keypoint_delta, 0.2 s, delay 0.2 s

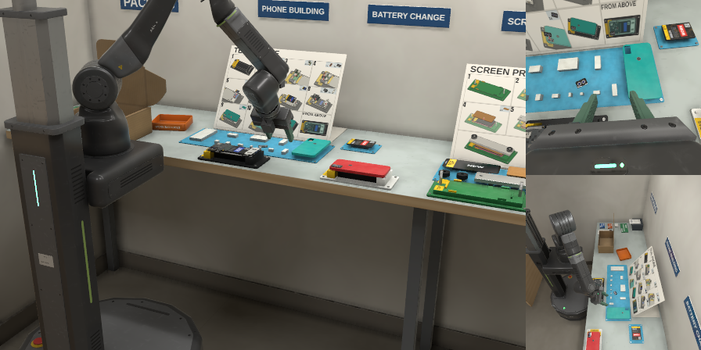R 49 580 1829, 26 78 57, 91 1 -42, 59. Camera 646, 0 36 93, 100 0 0

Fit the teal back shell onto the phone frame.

R586510539476498515527497491
